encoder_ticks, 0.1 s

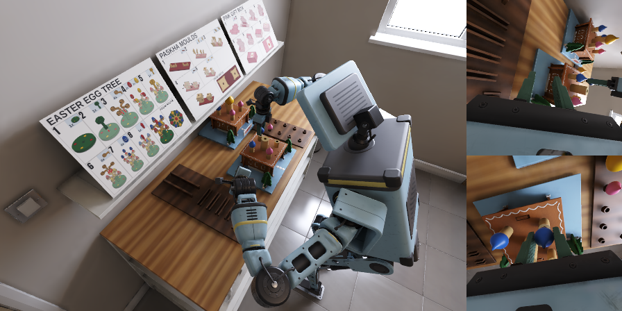R joints 135 23 -94 83 -75 94 -121, 554 -106 1016, -1 0 -100, 1 -100 0, 33. L joints 116 72 -77 125 91 -50 66, 510 219 1022, 50 -56 -66, 1 -75 66, 33. Torso joints 378. Base. Camera 180 771 1858, 36 -57 -74, -86 -51 -1
3587,2311,975,2988,1193,3119,673,33,3364,2869,1176,3467,3080,1478,2803,33,378,0,0,2048

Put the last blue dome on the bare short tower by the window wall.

3581,2314,973,2994,1189,3113,675,29,3364,2869,1176,3467,3080,1478,2803,33,378,0,0,2048
